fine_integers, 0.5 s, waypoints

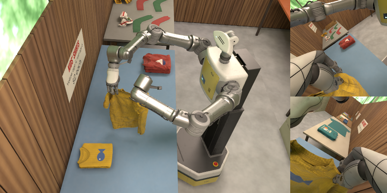R 754 52 451, -2 1 -100, 38 93 0, 0, tips 18 45 135, 27 55 136, 7 55 136, -12 51 131. L 589 103 449, 0 0 -100, 20 98 0, 0, tips 19 -52 131, 26 -65 137, 5 -58 136, -11 -53 132. Base. Camera 877 1109 1590, -19 -64 -74, -97 23 4
75433,5217,45146,-5965,-30628,-71,0,1765,4540,13452,2713,5528,13611,673,5512,13639,-1154,5122,13112,58932,10293,44923,-3169,-31206,2,0,1916,-5242,13066,2640,-6463,13687,456,-5840,13551,-1144,-5311,13173,0,0,0

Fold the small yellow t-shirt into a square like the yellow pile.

75387,4592,38479,-5946,-30710,-86,0,2487,9151,10604,1725,2557,11987,503,3863,12703,-1154,5167,13081,59004,9657,38141,-3257,-31160,27,0,2282,-8451,10891,2008,-3493,12263,511,-4463,12817,-1142,-5376,13164,1,-3,-6
